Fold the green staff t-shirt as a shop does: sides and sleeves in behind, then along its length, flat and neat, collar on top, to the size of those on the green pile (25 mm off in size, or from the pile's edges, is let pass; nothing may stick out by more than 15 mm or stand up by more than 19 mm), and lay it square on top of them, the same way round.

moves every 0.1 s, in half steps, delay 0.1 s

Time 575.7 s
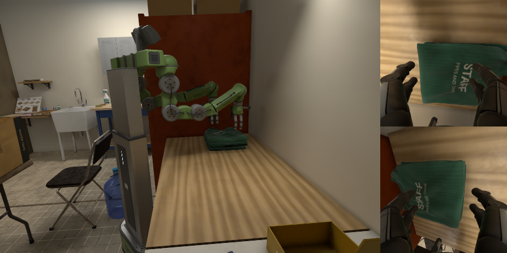C515 R576587590499595532503532405108t518437647i518561647m482562647r482437647e507556553 L537587608501599488496512599112t518564647i518436647m482436647r482564647e460536617

R506512499498500500500t500510500i500494500m500494500r500507500 L494512482t500496501i500507501m500507501r500493501
R506512499498500500500t500510500i500489500m500489500r500511500 L494512482t500501500i500500499m500499500r500501500
R506514499498500500500t500507500i500489500m500489500r500511500 L494512482t500498500i500503500m500502500r500498500
R507514497496500499500t500505500i500489500m500489500r500512500 L494514482t500492499i500508499m500508499r500492499
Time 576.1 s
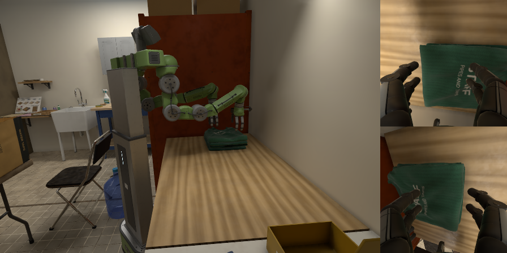C515 R578590589498595530503530405088t518448647i518552647m482552647r482448647e508557554 L537590604501599488496512599102t518560647i518442647m482440647r482560647e460538616

R507514497t500505500i500489500m500489500r500512500 L494514482t500490499i500511500
R508512500t500506500i500489500m500489500r500512500 L494512482t500490499i500512500m500510499r500490499
R506512499498500500500t500507500i500488500m500489500r500512500 L494512482t500493500i500512500m500512500r500488500
R506512499496500499500t500508500i500488500m500488500r500511500 L496514483t500495500i500512500m500512500r500488500
